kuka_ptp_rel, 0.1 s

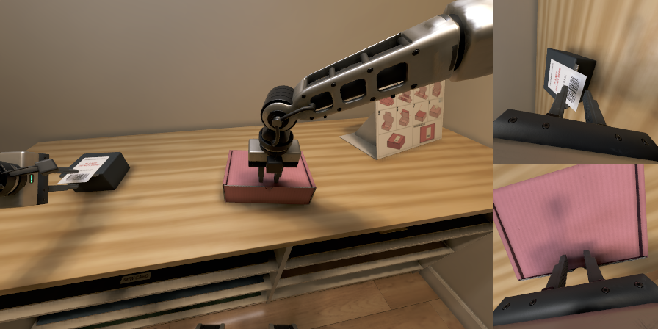R joints 123 17 -127 104 -72 58 76, 444 -60 85, 18 0 -98, -3 -100 0, 30. L joints 118 104 -121 117 -117 48 -62, 436 474 87, 71 7 -70, -70 -6 -71, 30. Torso joints 319. Base. Head 0 40. Camera 124 0 402, 76 0 -64, 0 -100 0

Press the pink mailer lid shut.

R: PTP_REL {A1 0.54, A2 2.25, A3 1.39, A4 -0.83, A5 1.98, A6 1.11, A7 -2.90}
R: GRIP(30.2)
L: PTP_REL {A1 0.11, A2 -0.15, A3 0.59, A4 -0.09, A5 0.75, A6 0.43, A7 -0.64}
